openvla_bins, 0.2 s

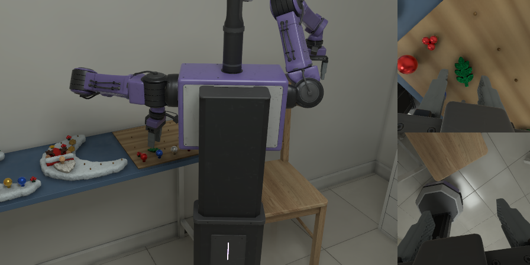R 461 -235 1781, -1 89 45, 100 2 -2, 94. L -193 39 1856, -14 86 49, 36 -42 83, 46. Base. Camera 927, 1 -89 -45

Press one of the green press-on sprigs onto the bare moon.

128 128 128 128 128 128 255 128 128 128 128 128 128 125 128 128 128
